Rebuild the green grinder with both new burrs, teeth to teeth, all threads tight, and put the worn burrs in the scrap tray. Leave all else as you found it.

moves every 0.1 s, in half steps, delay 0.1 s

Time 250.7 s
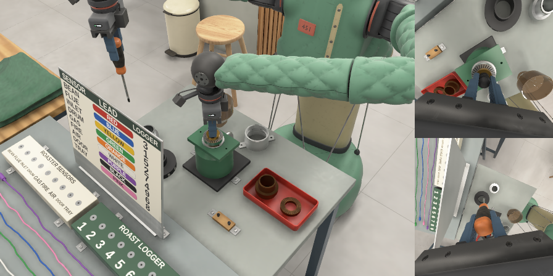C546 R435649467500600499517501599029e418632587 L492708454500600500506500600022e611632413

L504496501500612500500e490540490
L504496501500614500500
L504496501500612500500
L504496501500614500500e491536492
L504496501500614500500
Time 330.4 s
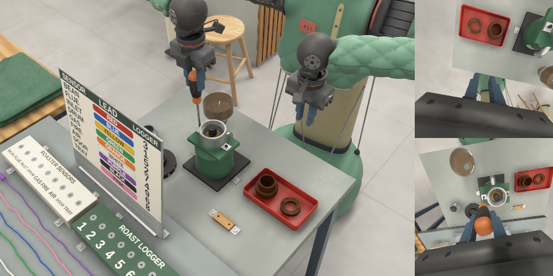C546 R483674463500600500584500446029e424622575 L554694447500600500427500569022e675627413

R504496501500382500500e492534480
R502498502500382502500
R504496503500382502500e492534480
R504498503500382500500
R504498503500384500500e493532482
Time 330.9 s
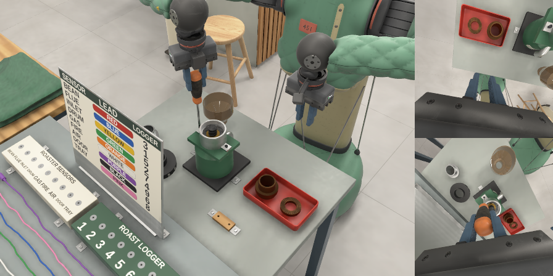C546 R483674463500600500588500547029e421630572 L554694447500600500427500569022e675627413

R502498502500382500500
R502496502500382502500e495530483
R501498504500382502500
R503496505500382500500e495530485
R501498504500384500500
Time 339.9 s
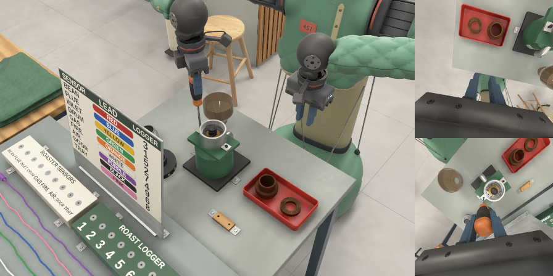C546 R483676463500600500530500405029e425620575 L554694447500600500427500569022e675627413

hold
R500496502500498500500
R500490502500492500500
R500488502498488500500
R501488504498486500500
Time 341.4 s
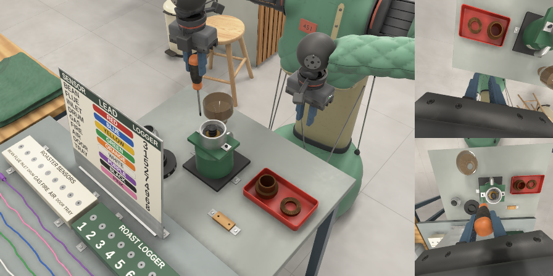C546 R484660461500600499588500453029e425620573 L554694447500600500427500569022e675627413

R521486486500386500500e500530455
R521488486500388502500e503530454
R523490484500386500500e503530452
R523492484500390500500e503530454
R523494484500386500500e505532452
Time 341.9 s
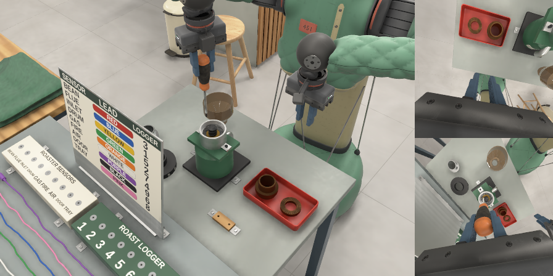C546 R490657457500600500586500550029e426626564 L554694447500600500427500569022e675627413

R521496484500386502500e505534452
R523496484500388502500e505536454
R523496484500388500500e507534454
R523498484500388500500e509534455
R521498484500386500500e509534455
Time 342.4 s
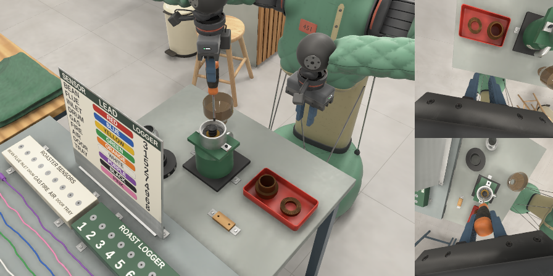C546 R495657452500600500502500600029e427633554 L554694447500600500427500569022e675627413

R521500486500388500500e508536457
R521506486500388500500e508538457
R519510485500388500500e507540461
R517512487498390500500e508528469
R514518492498390500500e507488493
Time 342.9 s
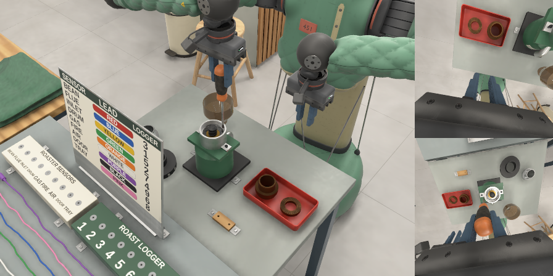C546 R501659447500600500416500555029e429640544 L554694447500600500427500569022e675627413

R507520497498404500500e505472507
R502528502500440500500e499496504
R499536504500478500500e497522493
R500526502
R500508502
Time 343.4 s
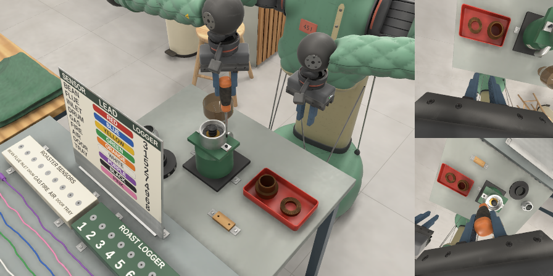C546 R502667446500600500400500501029e429639544 L554694447500600500427500569022e675627413

hold
hold
hold
hold
hold
R497498504
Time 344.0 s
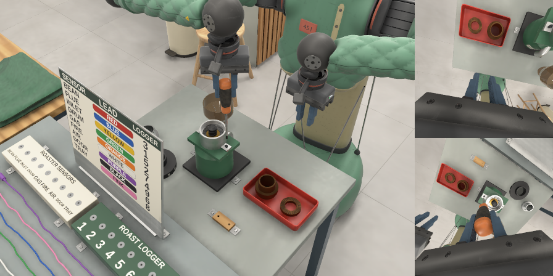C546 R502668446500600500400500502029e429640545 L554694447500600500427500569022e675627413

hold
hold
R500496502
hold
R500504502500524500500
R501516504500566500500e500498500
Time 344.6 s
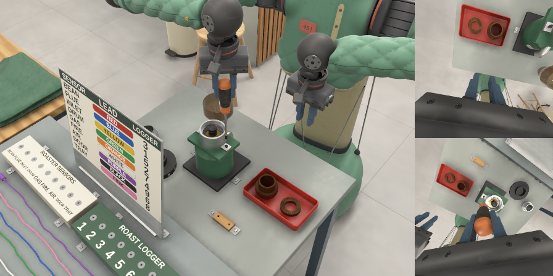C546 R502668446500600500400500503029e429640545 L554694447500600500427500569022e675627413

R501522504500598500500e501490504
R501520504498614500500e503486505
R502516502500614500500e504486503
R502510502500600500500e504486499
R500506500500578500500e505490497
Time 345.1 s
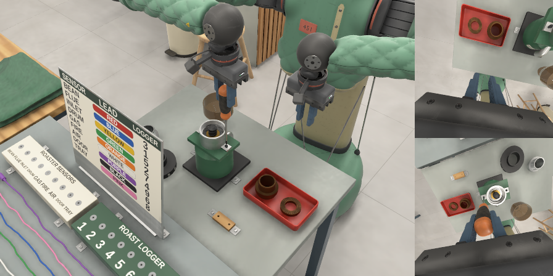C546 R502673446500600500440500580029e429636547 L554694447500600500427500569022e675627413

R500506502500542500500
R500504502500528500500
R502502502498556500500
R500502500498594500500e506482499
R500502500498610500500
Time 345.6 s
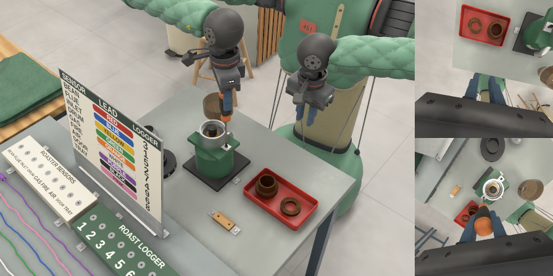C546 R502675445500600500488500599029e429633548 L554694447500600500427500569022e675627413

R500502500500612500500e510474500
R498504500500614500500
R498504500500614500500e512474500
R498504500500616500500e514470501
R498504500500616500500
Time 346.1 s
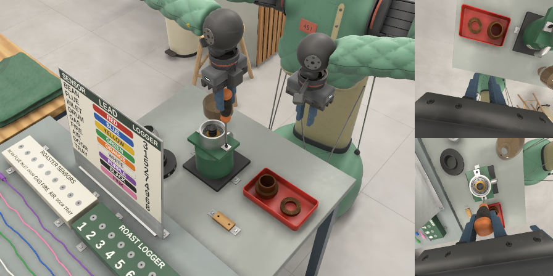C546 R502675445500600500579500562029e432624550 L554694447500600500427500569022e675627413

R498504502498614500500e514472503
R498504502498612500500
R497504504498612500500e516468503
R497504504500614500500
R497504504500616500500e520464502
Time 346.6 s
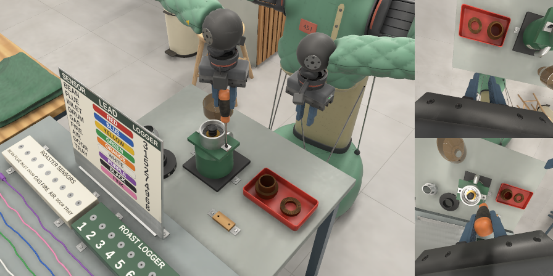C546 R501675445500600500593500464029e436614553 L554694447500600500427500569022e675627413

R497504504500614500500
R497504504500614500500e522464502
R499504506500614500500
R499504506500614500500e528458501
R499504506500602500500
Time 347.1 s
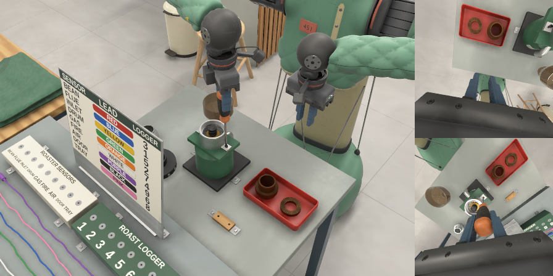C546 R501675445500600500519500402029e441603556 L554694447500600500427500569022e675627413

R499504504500562500500
hold
hold
hold
R499494504
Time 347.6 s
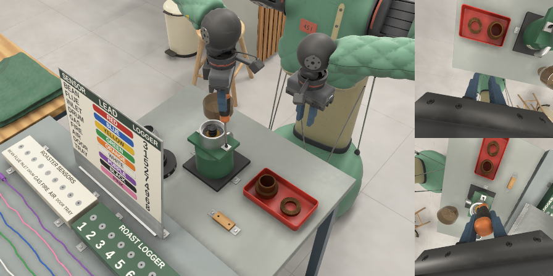C546 R501675445500600500481500402029e445597557 L554694447500600500427500569022e675627413

R499486504500490502500
R502486502500450502500e490522486
R502490500500406500500e477544479
R500496500500382500500e470558476
R500496500500378500500
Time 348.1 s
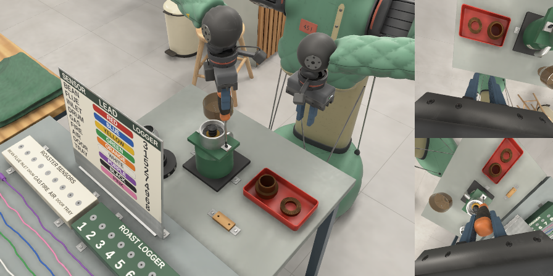C546 R501673445500600500526500403029e443601556 L555694447500600500427500569022e675627413

R500498502500380500500e474556477
R502498502500380500500
R504496503500380500500e482548478
R504498503500384500500
R504498503500382500500e484548479
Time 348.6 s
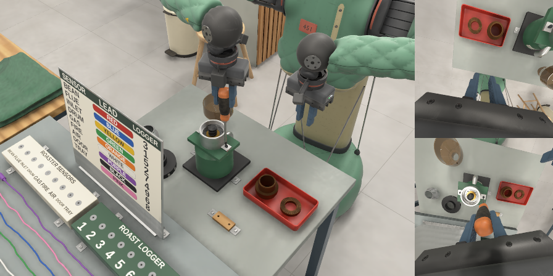C546 R501673445500600500597500477029e436613553 L554694447500600500427500569022e675627413

R502498502500382500500
R501496504500384500500e488544479
R501498504500384502500
R503496505500382502500e489542482
R503498507500382500500e491542482
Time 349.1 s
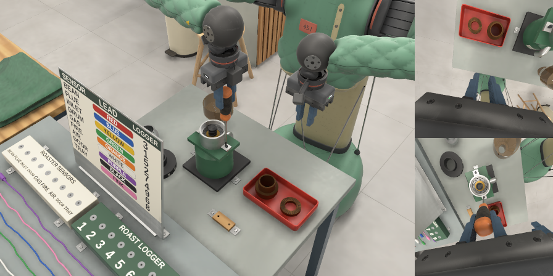C546 R502674445500600500568500573029e432624550 L554694447500600500427500569022e675627413

R501498506500382500500
R499498506500384500500e491542484
R499498506500382500500
R499496506500384500500e495538483
R499498506500384500500
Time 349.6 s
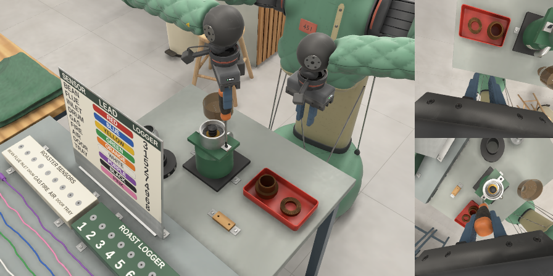C546 R502674445500600500470500595029e429633547 L554694447500600500427500569022e675627413

R499496504500380500500e494536487
R497498504500382500500
R497498504500382500500e497536485
R497500504498392500500
R499502504498434500500
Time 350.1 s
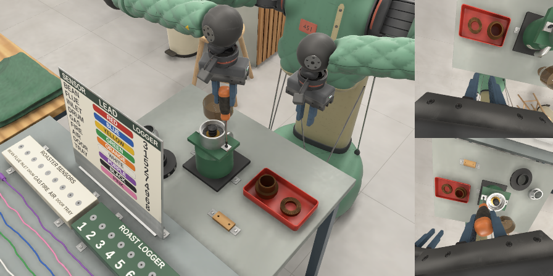C546 R502674446500600500402500522029e428641545 L554694447500600500427500569022e675627413

R499506504500484500500
R502504502500548500500e502492498
R504502503500592500500
R504502503498612500500e506478503
R502502500498616500500
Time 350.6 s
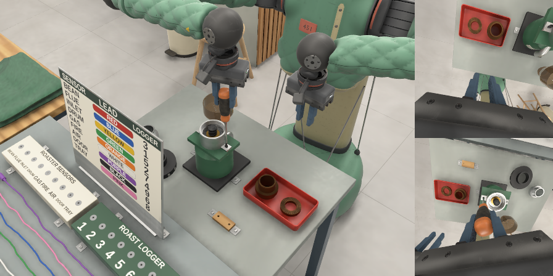C546 R502675446499600500410500544029e428642545 L554694447500600500427500569022e675627413

R502502500500618498500e506480501
R500504498500620498500
R500504498498618500500e508474501
R500504500498616500500
R500504500498616500500e510474502
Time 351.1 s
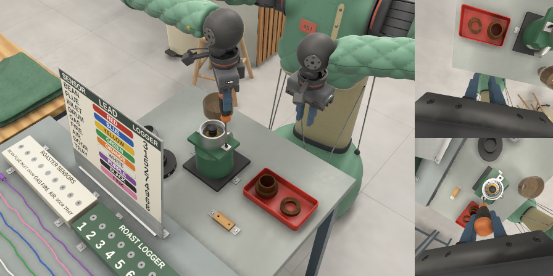C546 R502675445500600500495500600029e429634547 L554694447500600500427500569022e675627413

R500504500500616500500
R498504498500616500500e512470500
R498504500500620500500
R498504502498618500500e512472502
R498504502498616500500
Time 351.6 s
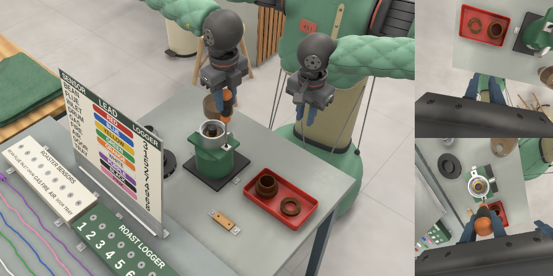C546 R502675445500600500584500554029e432625550 L554694447500600500427500569022e675627413

R498504502500618500500e514470501
R498504502500616500500
R498504502500618500500e518464501
R497504504500618500500
R497504504500618500500e520464504
